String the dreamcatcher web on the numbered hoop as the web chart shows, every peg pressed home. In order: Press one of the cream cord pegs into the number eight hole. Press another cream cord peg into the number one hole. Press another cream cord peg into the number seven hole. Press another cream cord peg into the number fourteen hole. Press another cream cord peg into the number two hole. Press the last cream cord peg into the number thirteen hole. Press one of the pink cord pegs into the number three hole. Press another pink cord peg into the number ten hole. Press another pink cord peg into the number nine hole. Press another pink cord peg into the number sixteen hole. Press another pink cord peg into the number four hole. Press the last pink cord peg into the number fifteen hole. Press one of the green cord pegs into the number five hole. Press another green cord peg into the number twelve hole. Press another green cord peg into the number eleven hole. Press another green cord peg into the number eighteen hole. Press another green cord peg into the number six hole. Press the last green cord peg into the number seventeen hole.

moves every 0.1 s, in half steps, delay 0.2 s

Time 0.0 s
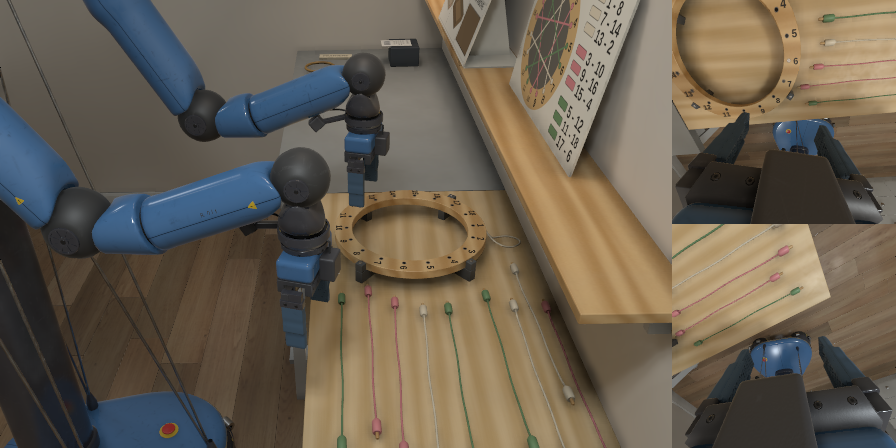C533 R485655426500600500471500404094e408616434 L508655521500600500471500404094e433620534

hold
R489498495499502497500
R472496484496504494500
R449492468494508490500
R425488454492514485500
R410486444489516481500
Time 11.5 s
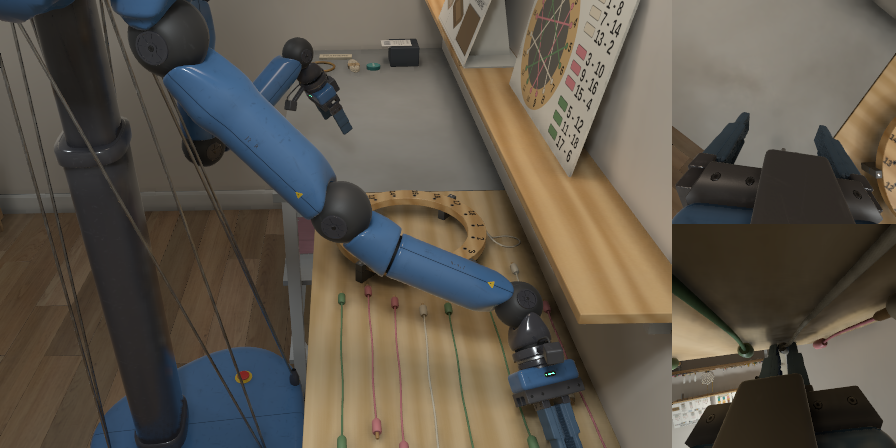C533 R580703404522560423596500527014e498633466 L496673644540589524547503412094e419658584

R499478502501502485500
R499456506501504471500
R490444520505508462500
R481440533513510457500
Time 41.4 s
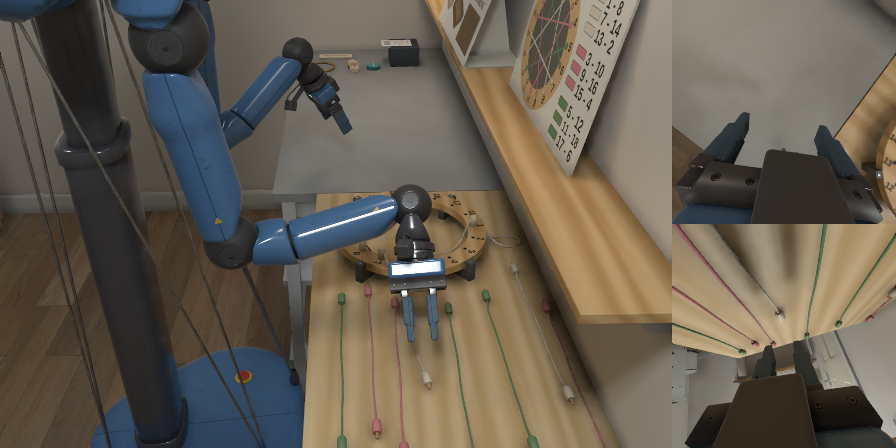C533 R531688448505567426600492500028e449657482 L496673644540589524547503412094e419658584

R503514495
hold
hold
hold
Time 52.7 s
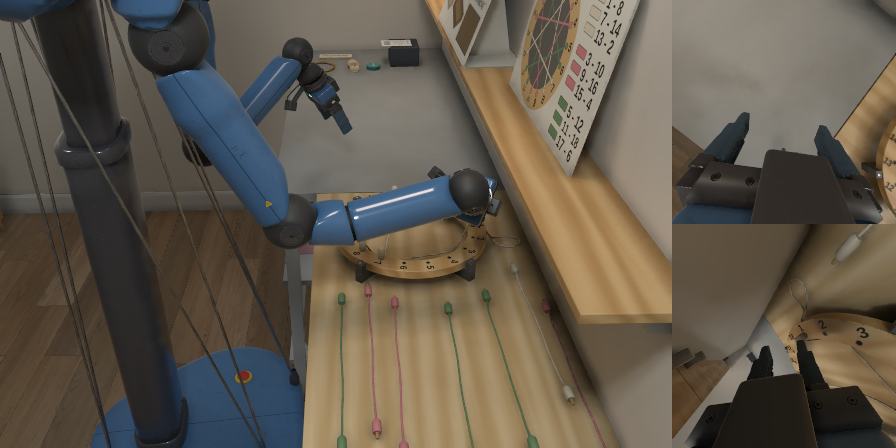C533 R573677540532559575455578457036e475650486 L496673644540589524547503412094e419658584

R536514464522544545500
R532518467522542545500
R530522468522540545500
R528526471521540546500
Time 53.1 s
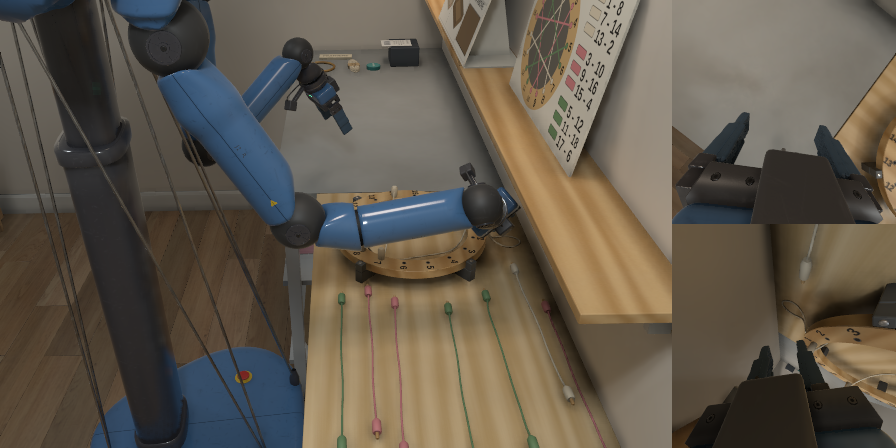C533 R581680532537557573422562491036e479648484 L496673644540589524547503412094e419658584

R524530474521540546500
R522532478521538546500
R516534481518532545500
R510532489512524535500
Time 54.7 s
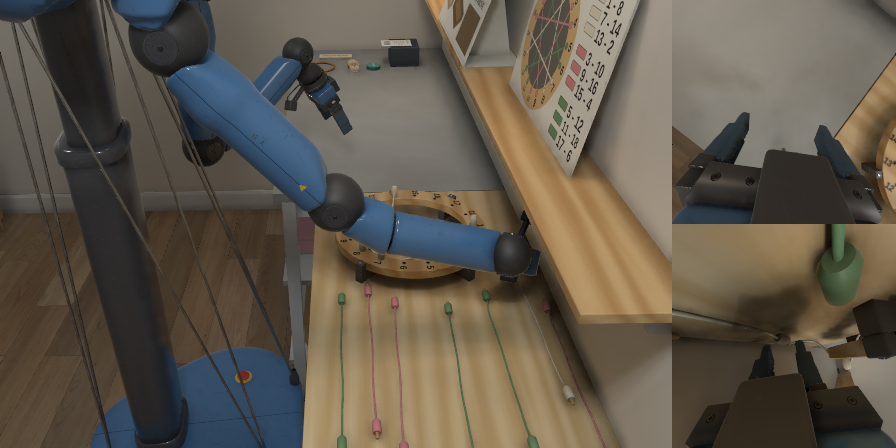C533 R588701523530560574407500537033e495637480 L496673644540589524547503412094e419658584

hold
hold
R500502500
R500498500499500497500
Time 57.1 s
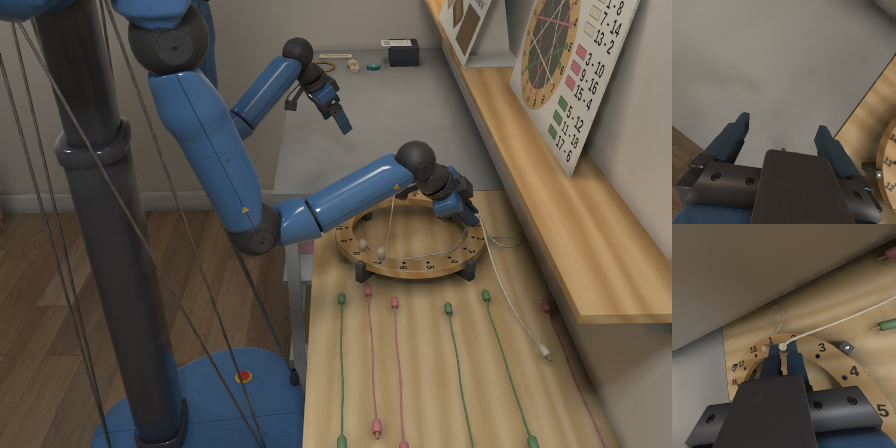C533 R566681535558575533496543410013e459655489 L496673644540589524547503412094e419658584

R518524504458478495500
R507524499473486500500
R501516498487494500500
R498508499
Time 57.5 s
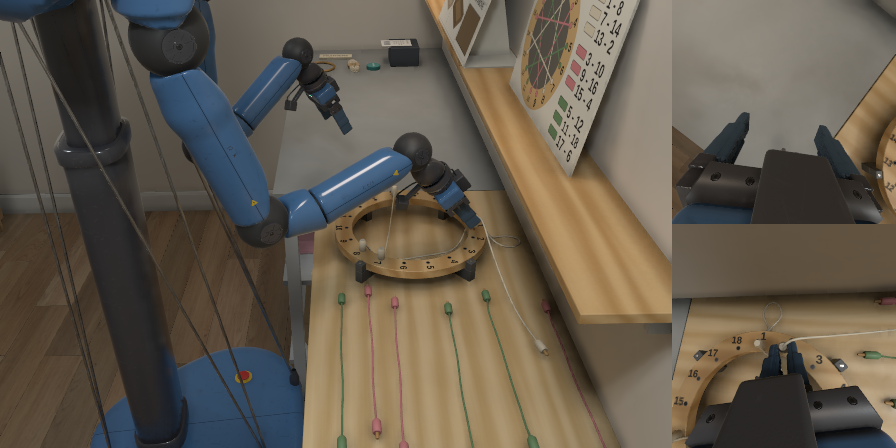C533 R567685538559579516522503403013e462654493 L496673644540589524547503412094e419658584

hold
hold
R500500500
hold
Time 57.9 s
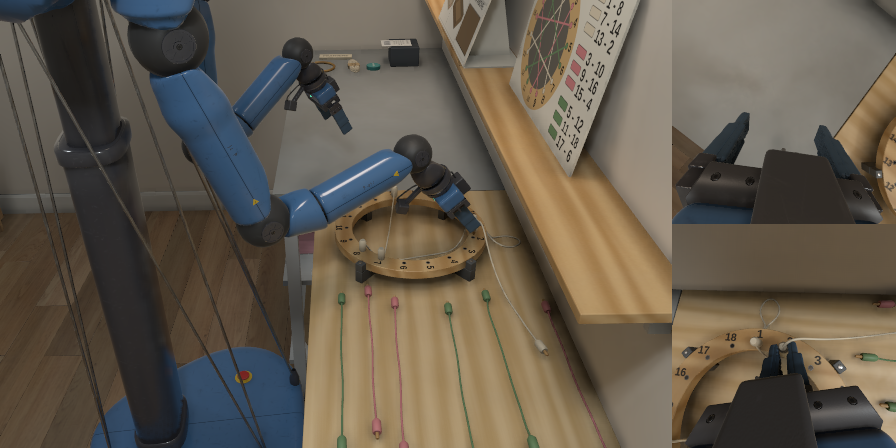C533 R567687538559580514524500403013e462654494 L496673644540588524547503412094e419658584

hold
hold
hold
R499504497
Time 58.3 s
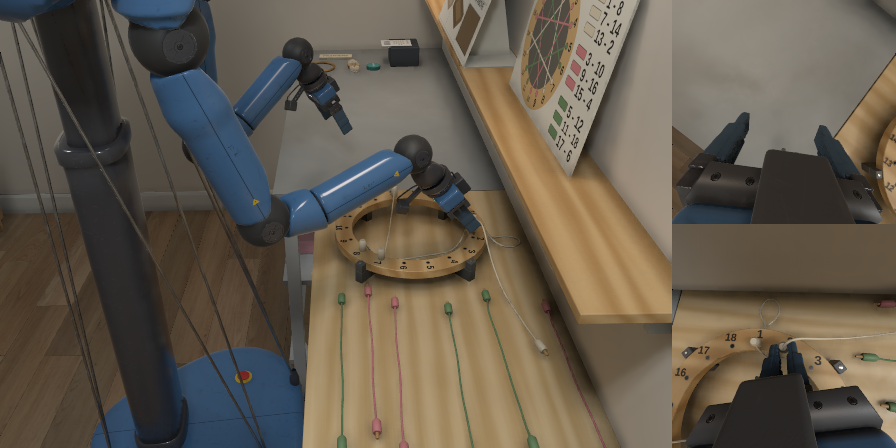C533 R567687538559580514524500403013e462654494 L496673644540589524547503412094e419658584

R499508497
R501510498
R500512500
R498512499
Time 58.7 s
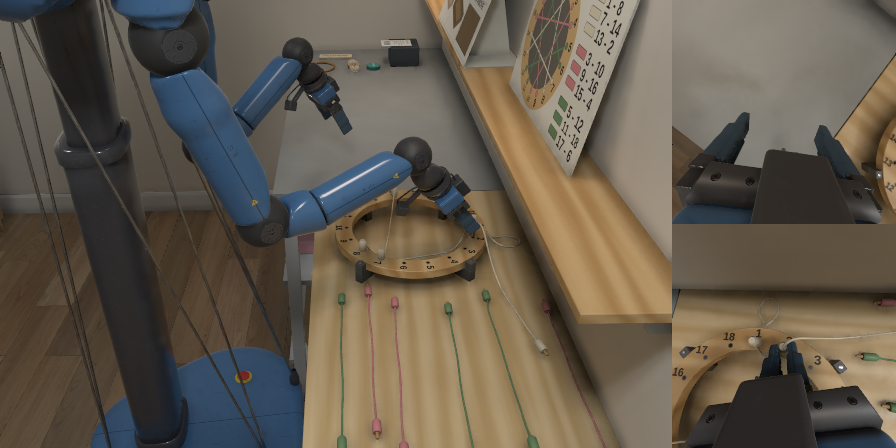C533 R567688538559580514524500403013e462654494 L496673644540589524547503412094e419658584

R497514501
R497518501
R497520501
R498522499
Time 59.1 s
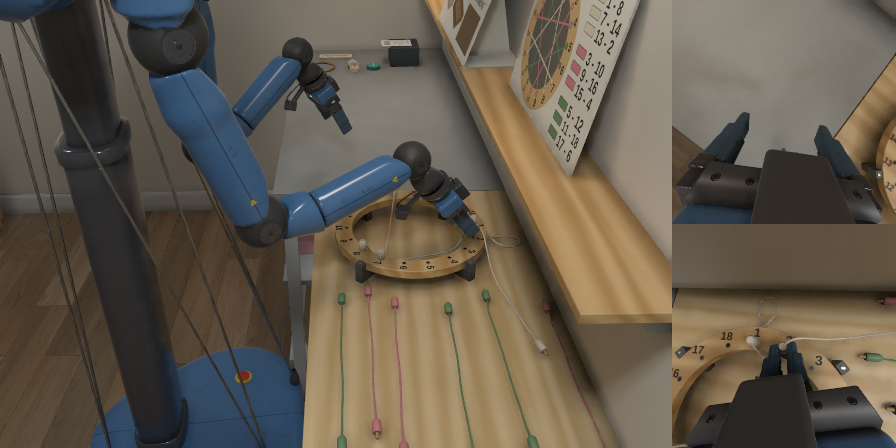C533 R567690538560579514524500403013e462654493 L496673644540588524547503412094e419658584

R498524499
R498516499
hold
R498510499
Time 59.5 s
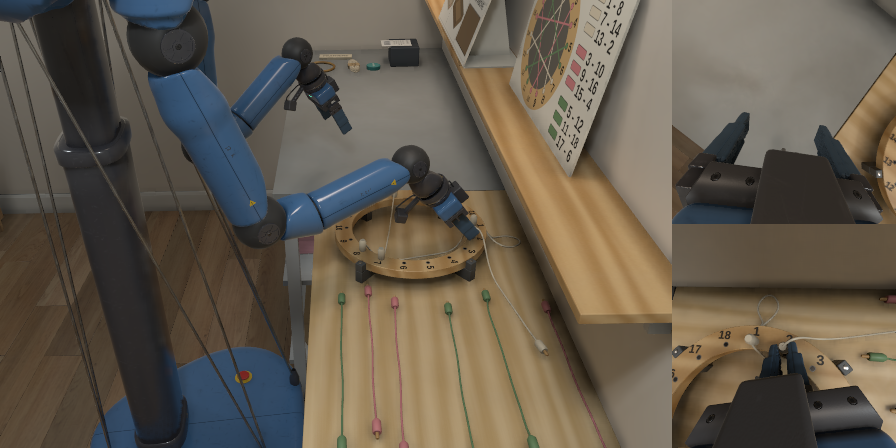C533 R567691538560578515524500403013e461654493 L496673644540588524547503412094e419658584

R500506500
R500504500
hold
hold
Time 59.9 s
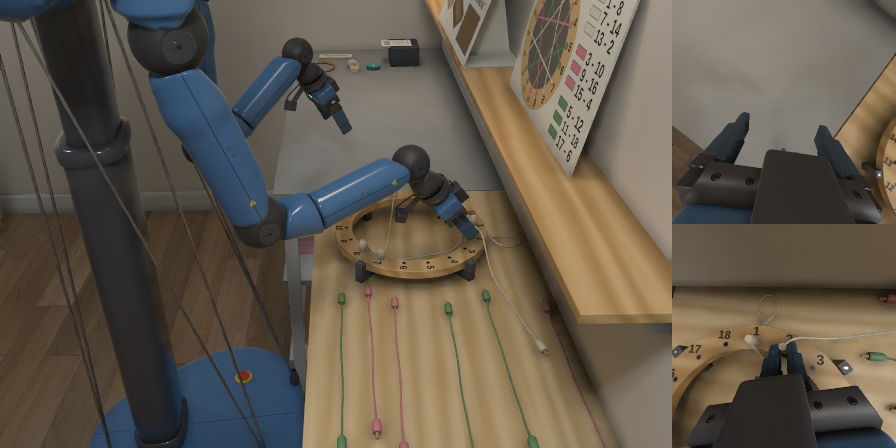C533 R567691538560579514524500403013e461654493 L496673644540589524547503412094e419658584

hold
hold
R500500500500500500500
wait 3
R500500500500500500510
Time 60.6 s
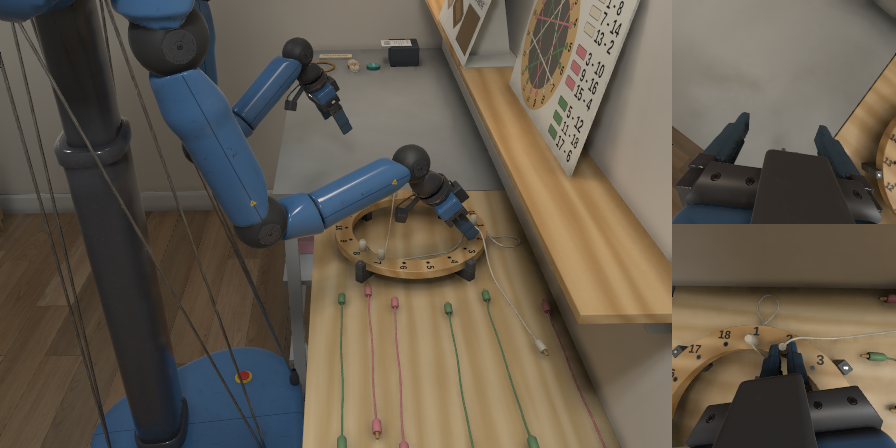C533 R567691538560579514524500403013e461654493 L496673644540589524547503412094e419658584

hold
hold
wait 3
R496492498501500498507
R485476495504500496500
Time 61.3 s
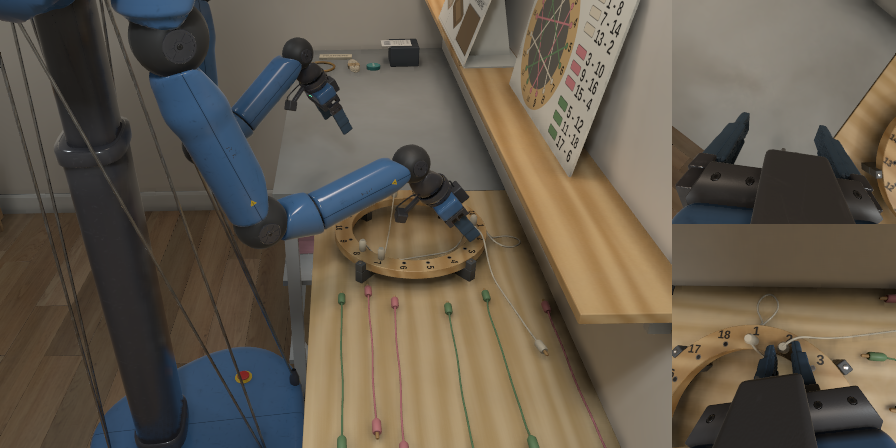C533 R567692538560579514524500403023e461654493 L496673644540589524547503412094e419658584

R483464476506502492500
R497460438505510489500
R513466411495512488500
R525482410474498489500
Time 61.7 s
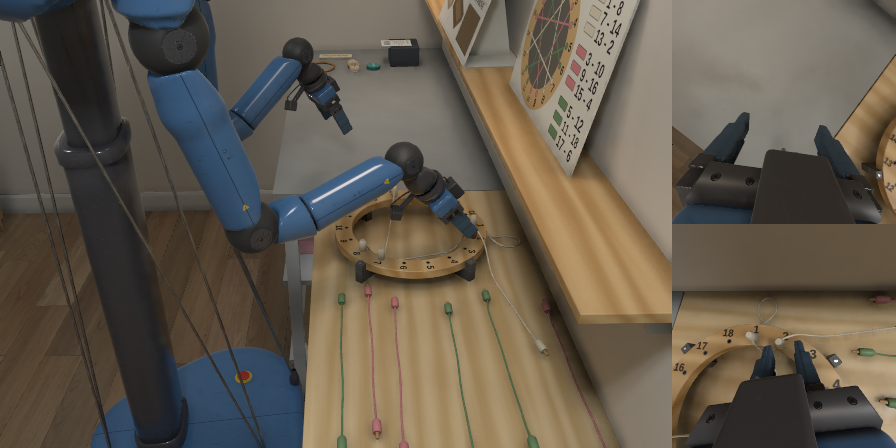C533 R564687536562577516523501403030e457655491 L496673645540589524547503412094e419658584

R531496419453484492500
R532500427439478496500
R528500431436474499500
R526498430436474504500
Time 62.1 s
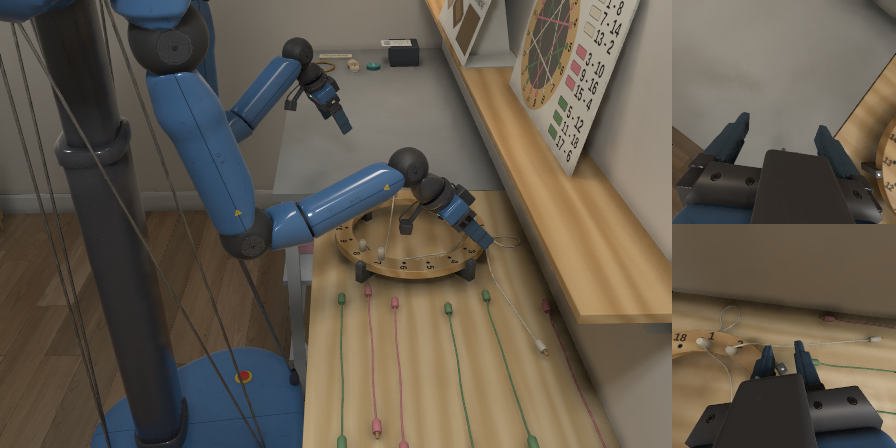C533 R570682515568573501526477406030e455656488 L496673644540588524547503412094e419658584

R526498430436474508500
R526498430437474513500
R526500430438476516500
R525502432439476519500
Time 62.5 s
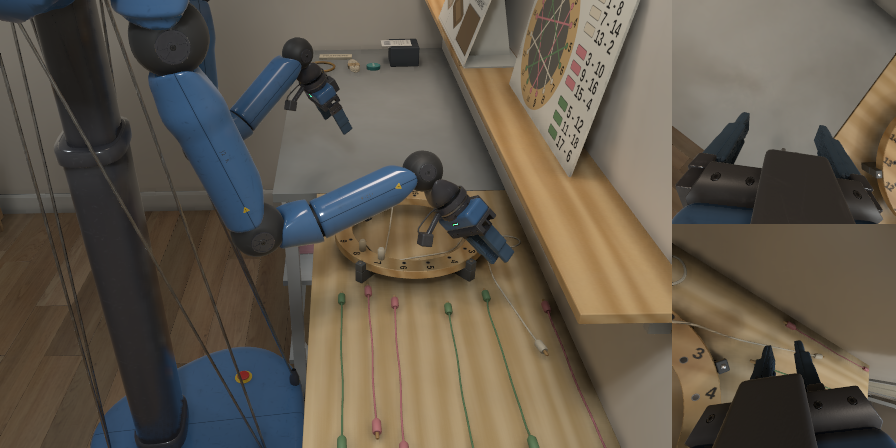C533 R575682500566572479545439435030e460655488 L496673644540588524547503412094e419658584

R524502434439476523500
R521502435441478529500
R521504436444478532500
R521508439446478536500
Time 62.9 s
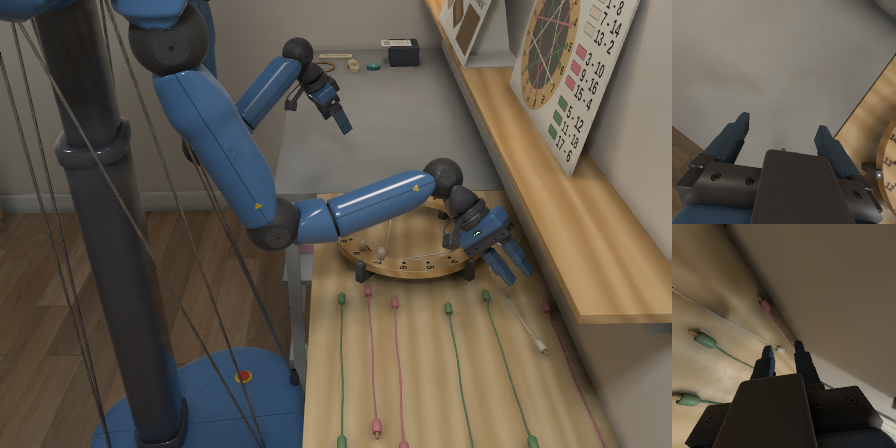C533 R580683485560568459566428477030e467653489 L496673644540589524547503412094e419658584

R520510443449480539500
R516514445451480545500
R513520451454480548500
R510524458457482550500
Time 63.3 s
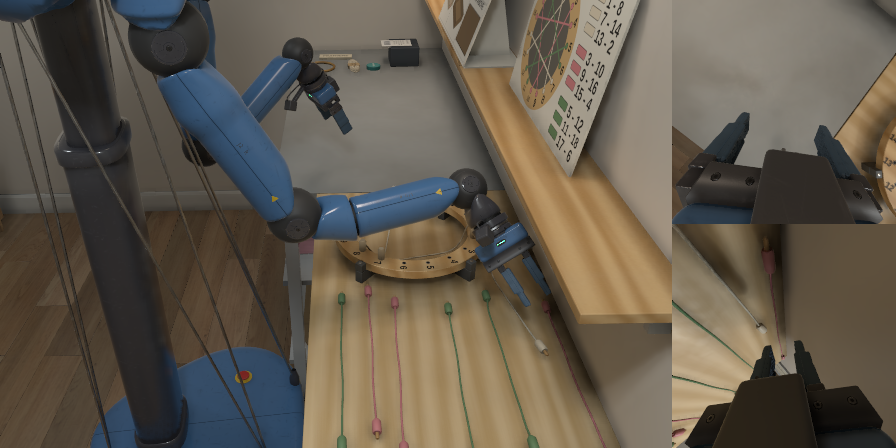C533 R585685471548564441585449514030e477649489 L496673644540589524547503412094e419658584

R507528468465484547500
R502528483476486539500
R499522493487492527500
R498510499494496513500
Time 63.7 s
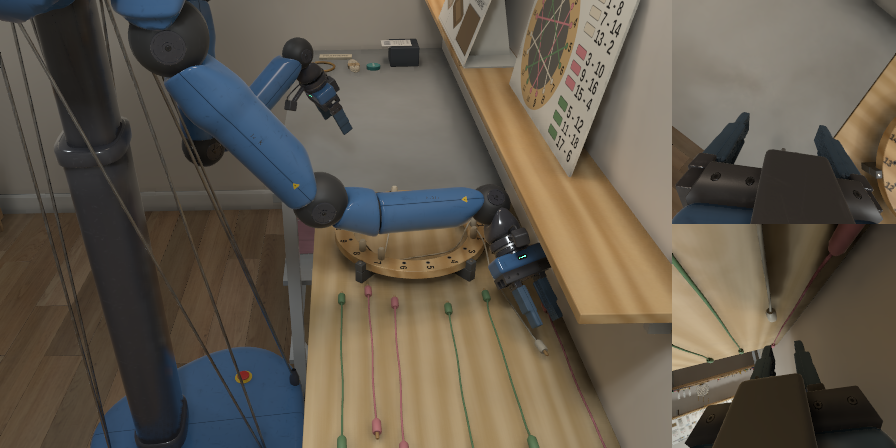C533 R587691463534561428593490536030e488642490 L496673644540589524547503412094e419658584

hold
hold
R500500500
hold
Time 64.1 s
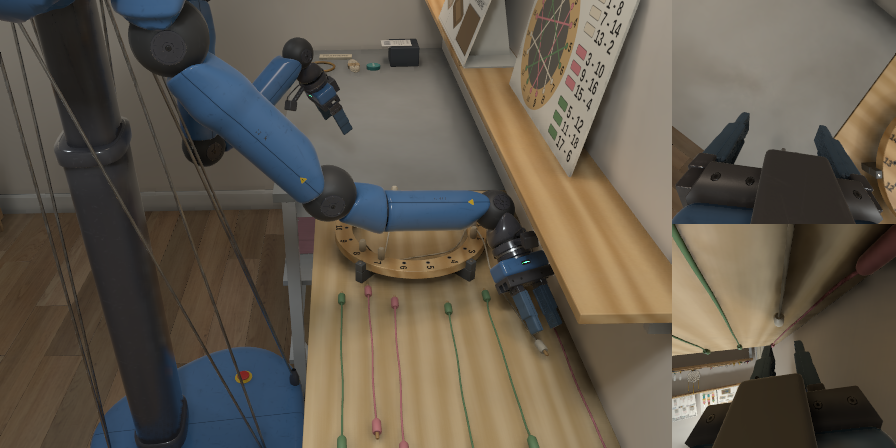C533 R586693462531560426592500539030e492639491 L496673644540589524547503412094e419658584

hold
R497520505
R497540510
R498542508
R500534504
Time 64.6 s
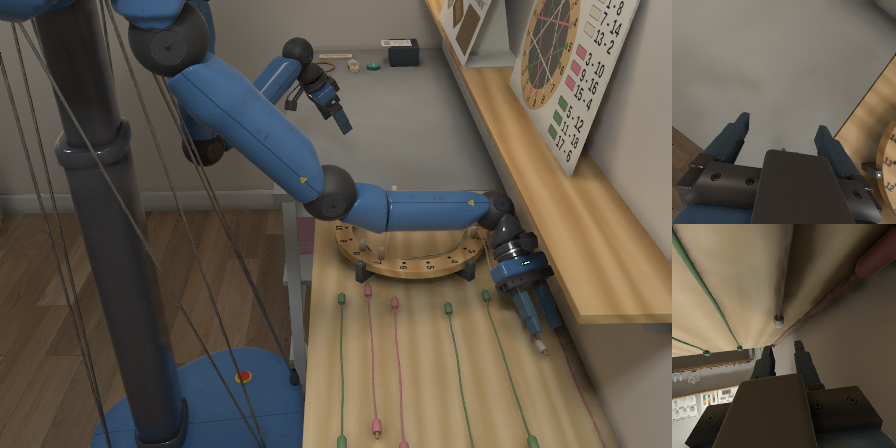C533 R587694462531560426592500539030e492639491 L496673644540589524547503412094e419658584

R497522501
R500512500500500500470
hold
hold
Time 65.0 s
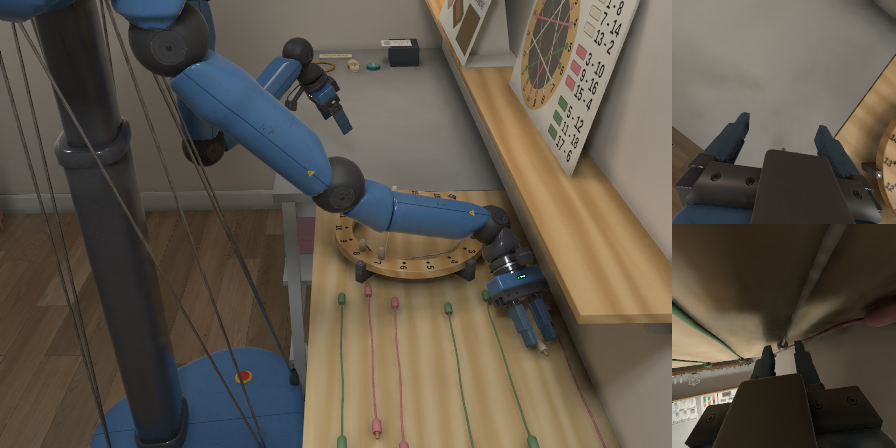C533 R586702464531560426592500539030e496636493 L496673644540589524547503412094e419658584

hold
hold
hold
R500496500502500496500
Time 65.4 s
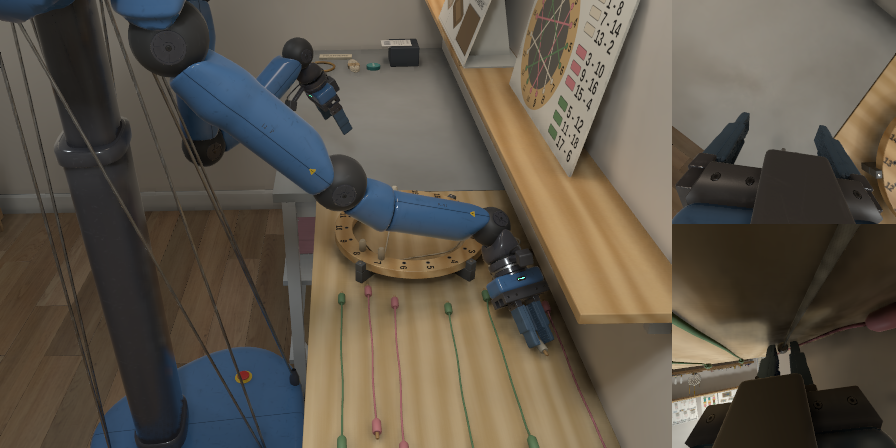C533 R586703464531560426592500539014e497635493 L496673644540589524547503412094e419658584

R497482505505500485500
R493468510506498474500
R478458513506496470500
R460454518507494468500
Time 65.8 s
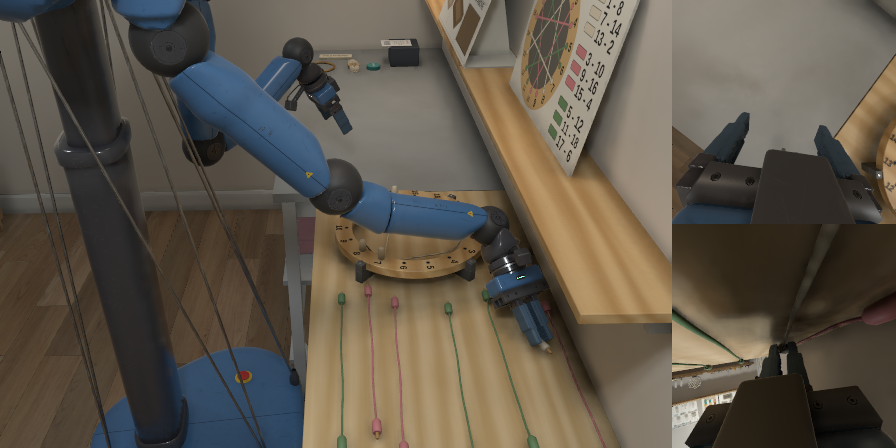C533 R586702464534560427592495539013e493638492 L496673644540589524547503412094e419658584

R447452521506494470500
R430452523505492471500
R409454526504488473500
R392456529503486477500
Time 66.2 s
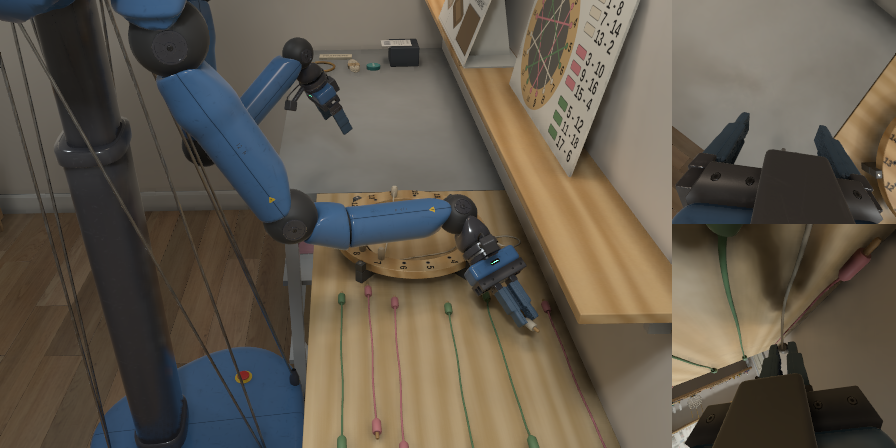C533 R578692468550554432587472541013e472651489 L496673644540589524547503412094e419658584

R386458528501486480500
R386456530507492477500
R390450532519498471500
R402438536532502467500
